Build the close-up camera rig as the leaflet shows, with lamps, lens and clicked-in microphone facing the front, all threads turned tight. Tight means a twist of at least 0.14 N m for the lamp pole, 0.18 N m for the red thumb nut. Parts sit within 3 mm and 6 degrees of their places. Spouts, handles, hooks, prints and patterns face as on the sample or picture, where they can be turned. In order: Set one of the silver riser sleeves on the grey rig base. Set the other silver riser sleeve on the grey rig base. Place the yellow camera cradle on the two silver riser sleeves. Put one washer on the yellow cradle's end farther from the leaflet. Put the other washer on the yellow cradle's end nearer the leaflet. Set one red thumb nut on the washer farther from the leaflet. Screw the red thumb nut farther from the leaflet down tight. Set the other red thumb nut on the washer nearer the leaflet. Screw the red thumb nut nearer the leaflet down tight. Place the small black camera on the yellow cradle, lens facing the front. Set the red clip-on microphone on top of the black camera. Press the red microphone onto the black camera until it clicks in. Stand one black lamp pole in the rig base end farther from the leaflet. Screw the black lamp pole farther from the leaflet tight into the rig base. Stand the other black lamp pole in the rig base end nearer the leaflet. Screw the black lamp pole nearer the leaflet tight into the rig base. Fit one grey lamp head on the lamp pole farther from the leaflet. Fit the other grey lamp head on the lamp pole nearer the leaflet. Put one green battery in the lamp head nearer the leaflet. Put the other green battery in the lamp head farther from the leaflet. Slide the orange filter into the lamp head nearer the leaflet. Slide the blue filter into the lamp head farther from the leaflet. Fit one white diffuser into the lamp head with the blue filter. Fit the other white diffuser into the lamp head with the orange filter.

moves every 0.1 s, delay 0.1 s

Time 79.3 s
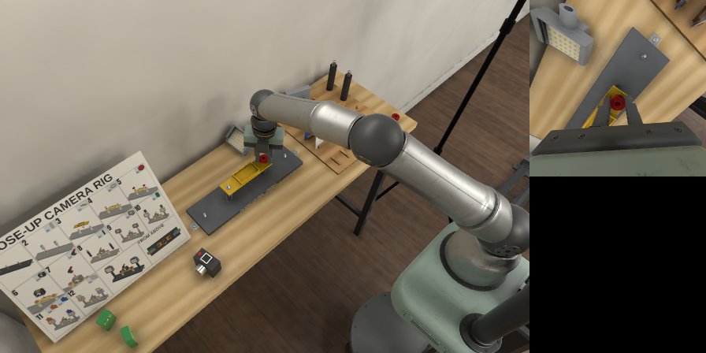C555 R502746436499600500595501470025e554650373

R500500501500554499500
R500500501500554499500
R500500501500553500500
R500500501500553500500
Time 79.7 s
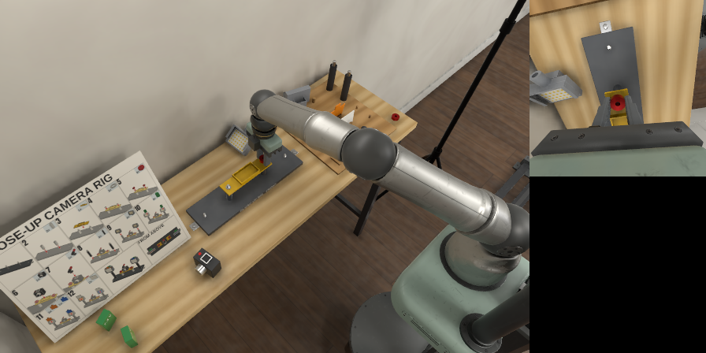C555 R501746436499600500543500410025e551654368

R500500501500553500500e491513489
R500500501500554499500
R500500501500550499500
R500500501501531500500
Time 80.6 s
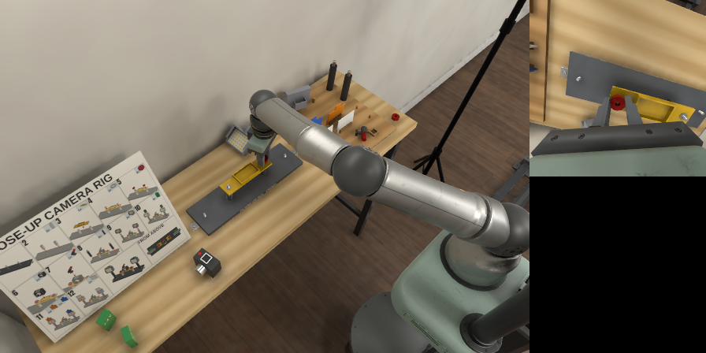C555 R501746437500600500456500410025e548660364

hold
hold
R500501499500487500500
R500500499500466500500
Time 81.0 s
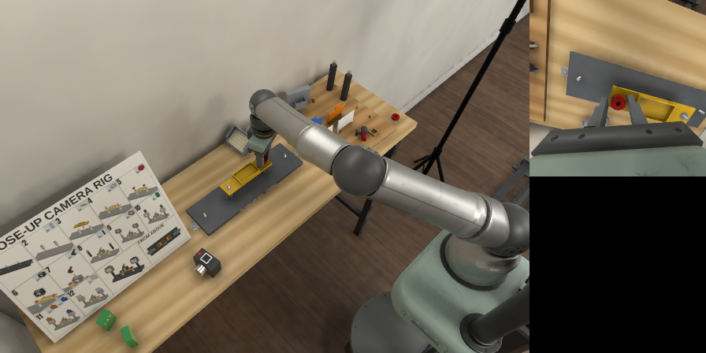C555 R501746437500600500459500409035e548659364

R500500500500452500500
R500500500500447500500e506491507
R500500500500446500500
R500500500500446500500
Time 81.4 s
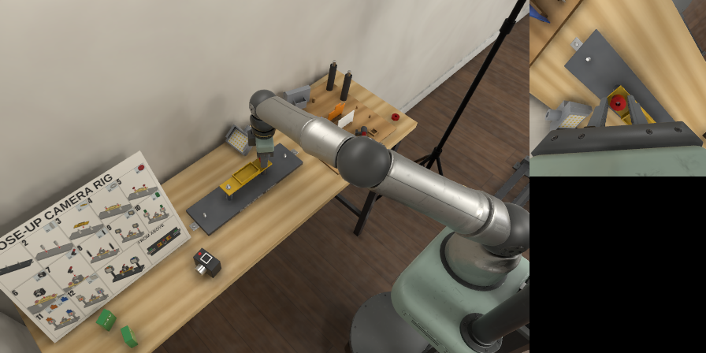C555 R501747437500600500530500405035e550655368

R500499500500446500500
R500500500500447500500
R500500499500447500500e507492509
R501500500500447500500
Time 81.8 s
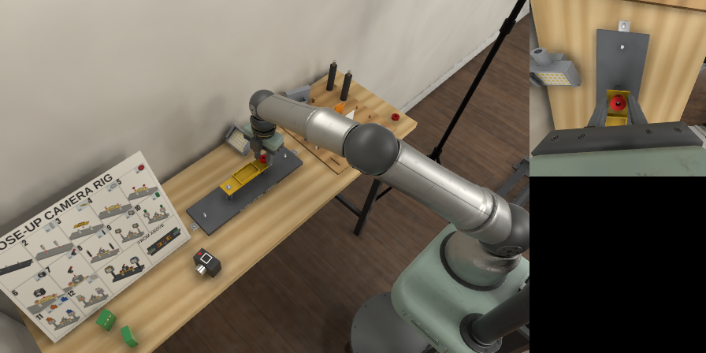C555 R501747437500600500590500457035e554651373

R501500500500447500500
R500500500499446500500
R500500500499447500500e507494511
R500500500500447500500
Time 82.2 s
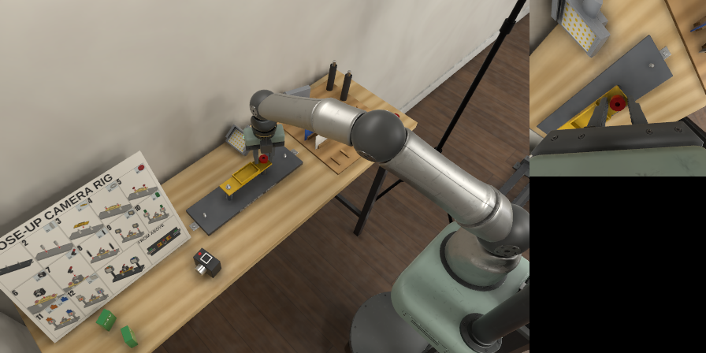C555 R502746437500600499593500537035e557648378

R500500500500446500500
R500499501500447500500
R501500500500447500500
R501500499500447500500
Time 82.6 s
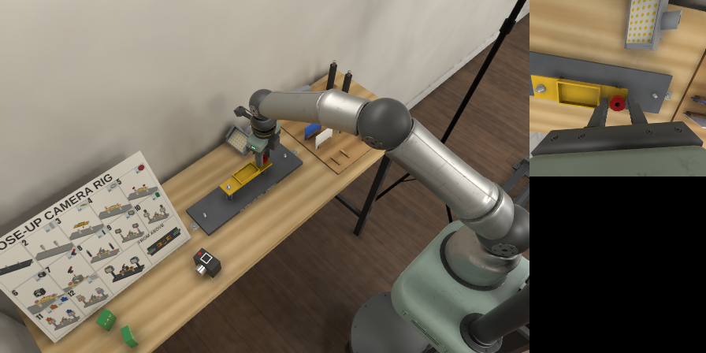C555 R502746437500600500536500593035e561645384

R500500501500447500500e507498511
R500500501500447500500
R500500500500446500500
R500500500500446500500
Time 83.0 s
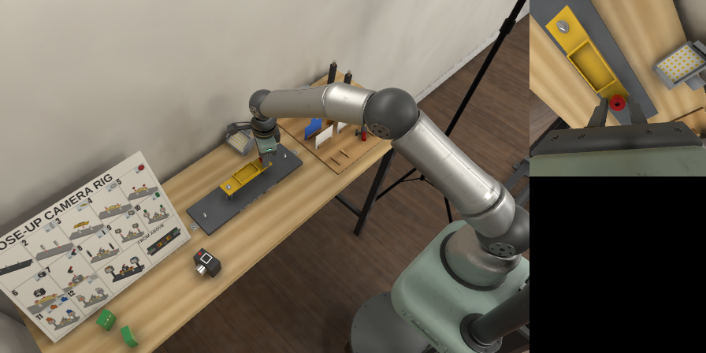C555 R502746437501600500456500590035e565644389

R500500500500447500500
R500500500500447500500
R500500500499447500500e507500511
R499500500500447500500
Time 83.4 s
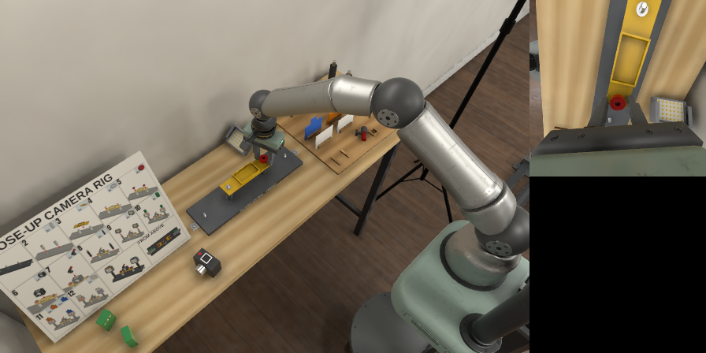C555 R502746437501600500404501529035e568643395

R499500500500447500500
R500500500500447500500
R500500501500459500478
R500500500500480500500
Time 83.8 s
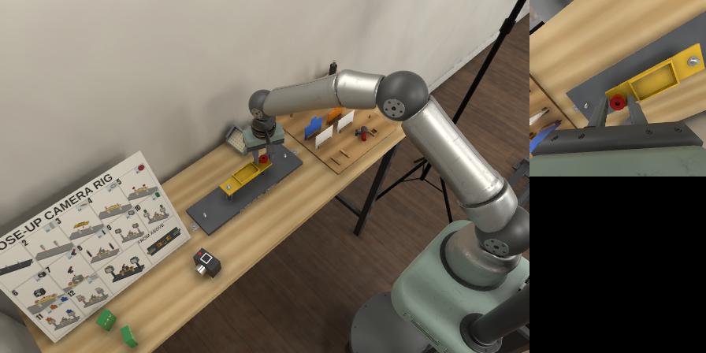C555 R502746437500600501412501452035e572644401

hold
hold
hold
hold
R501500500500523500500
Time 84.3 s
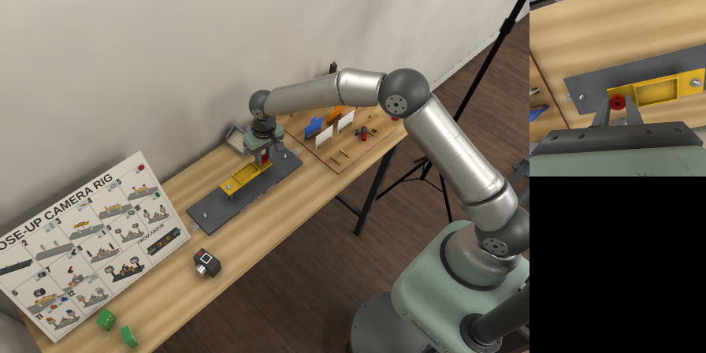C555 R501746437500600501418501443026e572644401

R501501500500546500500
R501501500500553500500
R501501500500553500500e490500484
R500500500500554499500
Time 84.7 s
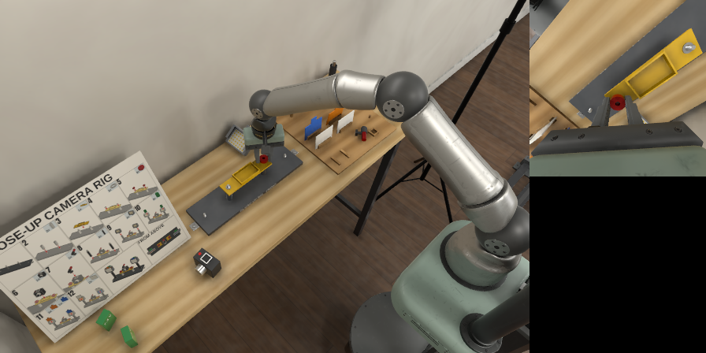C555 R502746437500600500400500505026e569643395

R500500500500553499500
R500500500500553499500
R500500500500554500500
R500500500500554500500
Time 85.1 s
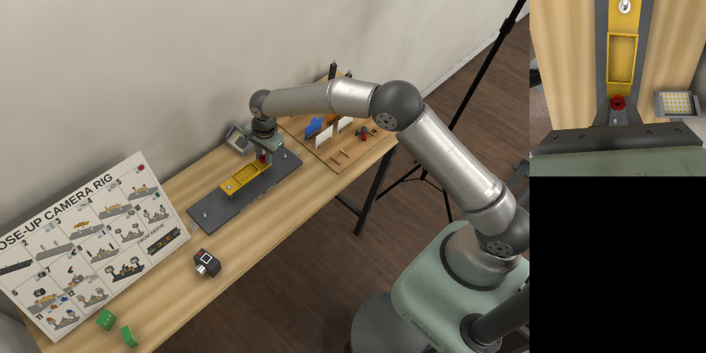C555 R502746437500600500436500577025e565644390

R500500500500553500500
R500500500500553500500e490503485
R500500500500553500500
R500500500500553499500
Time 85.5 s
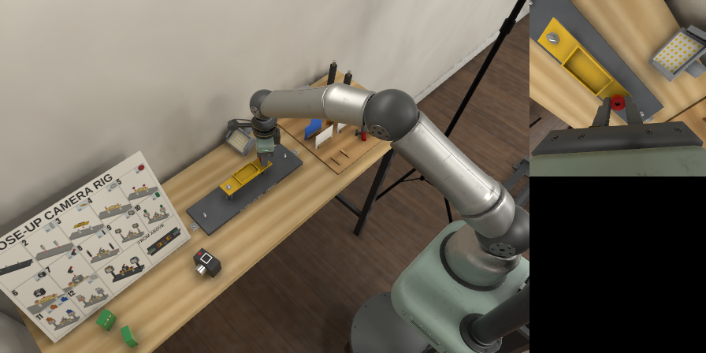C555 R502747437500600500513500599025e561645384

R500500500500554500500
R499500500500554500500
R499500500500553500500
R499500500500553500500e490508486
